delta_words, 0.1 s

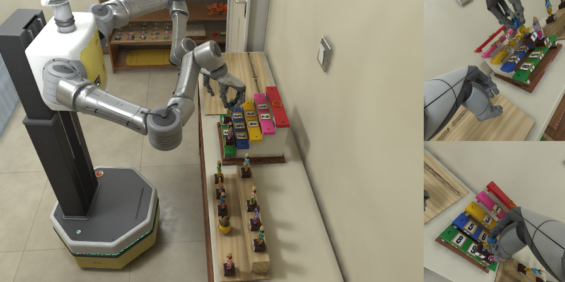R 82 851 1111, -10 99 -14, 99 11 7, 9, tips 16 35 134, 25 60 136, 7 60 135, -11 54 132. L 34 944 1312, 20 98 -7, -92 21 34, 27, tips 15 -29 134, 25 -72 135, 6 -73 135, -11 -73 131. Base. Camera 1045, 1 68 73, 100 -1 0

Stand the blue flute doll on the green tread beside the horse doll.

R down 4 tipaway 0 close 9t500511497i499493498m500495498r500500500 L left 1 tipaway 0 close 1t500501500i500501500m500501500 B500500500
